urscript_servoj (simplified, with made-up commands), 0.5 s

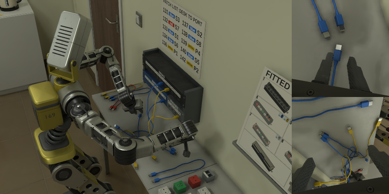R joints 102 80 -105 87 124 -83 -85, 413 -389 186, 2 53 -85, -100 3 0, 100. L joints 91 13 -120 105 54 -81 -18, 451 72 48, 50 25 -83, 77 -56 29, 28. Torso joints 375. Base. Camera -209 -1341 1245, 37 73 -57, 89 -45 0
right: servoj([1.7803, 1.3903, -1.8362, 1.5100, 2.1669, -1.4474, -1.4809])
right: rq_move(23)
left: servoj([1.5871, 0.2219, -2.0974, 1.8293, 0.9349, -1.4137, -0.3077])
left: rq_move(190)
set_torso([0.375])
set_base([0.000, 0.000, 0.0000])

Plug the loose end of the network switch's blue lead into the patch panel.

left: servoj([1.5341, 0.2177, -2.1306, 1.7801, 0.8705, -1.3693, -0.3007])
set_base([0.000, 0.000, 0.0001])
